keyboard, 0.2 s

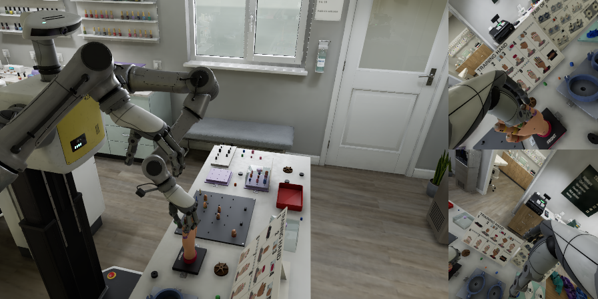R -155 379 608, 0 100 0, 97 0 -24, 104, tips 9 -10 133, 25 112 135, 7 113 135, -11 113 131. L -129 754 799, 1 100 2, -91 0 43, 14, tips 16 -34 134, 26 -62 135, 6 -66 136, -11 -46 61. Base. Camera 951, 1 49 87, 100 -1 0

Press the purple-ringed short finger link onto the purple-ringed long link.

L> r3 s1 z11 thumb 0 0 1 index 0 -2 1 ring 0 0 3
